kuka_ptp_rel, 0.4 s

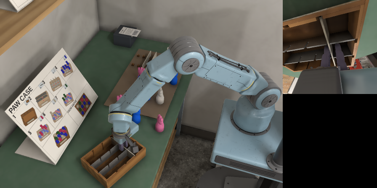R joints -35 50 -5 95 -4 41 39, 531 293 848, 0 0 -100, -39 -92 0, 13. Torso joints 542. Base. Camera 202 998 1866, 24 -69 -68, -94 -34 1

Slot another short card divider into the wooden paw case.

PTP_REL {A1 -0.15, A2 -3.81, A3 -0.62, A4 0.29, A5 -1.29, A6 4.20, A7 -0.80}
